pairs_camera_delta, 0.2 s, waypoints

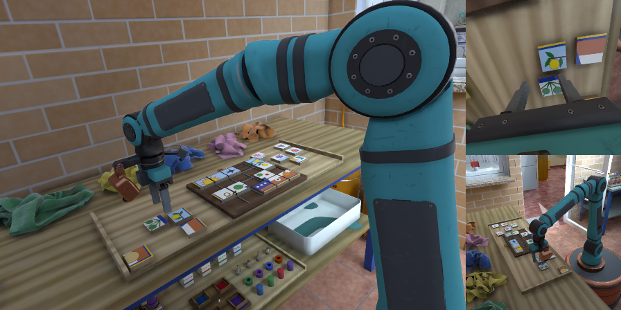R -200 137 769, 10 92 37, 64 23 -73, 58. Camera 457, -9 -93 -37

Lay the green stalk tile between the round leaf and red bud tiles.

position x=-16 y=+27 z=-22 rotation rx=-0.4 ry=-0.4 rz=+0.2
